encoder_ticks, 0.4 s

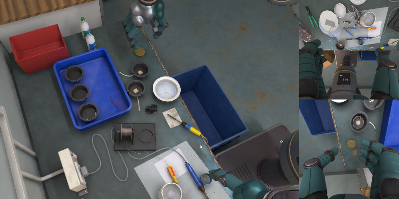R joints 44 49 -13 51 -3 66 -43, 570 -874 920, -2 1 -100, 99 -12 -2, 84, tips 0 -57 232, 37 55 235, 0 55 235, -37 55 235. L joints -44 42 -27 95 -1 54 113, 650 -59 1068, 0 0 -100, 0 -100 0, 202, tips 0 120 232, 37 -117 234, 0 -117 234, -37 -117 234. Torso joints 111. Camera 950 -197 1867, -25 -35 -90, -90 42 8
2545,2607,1898,2629,2015,2796,1559,84,0,-57,232,37,55,235,0,55,235,-37,55,235,1545,2523,1745,3131,2033,2661,3338,202,0,120,232,37,-117,234,0,-117,234,-37,-117,234,111

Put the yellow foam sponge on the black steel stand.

2566,2677,1901,2555,2021,2782,1564,85,0,-58,232,37,56,235,0,56,235,-37,56,235,1545,2523,1745,3130,2033,2664,3337,202,0,120,232,37,-117,234,0,-117,234,-37,-117,234,111
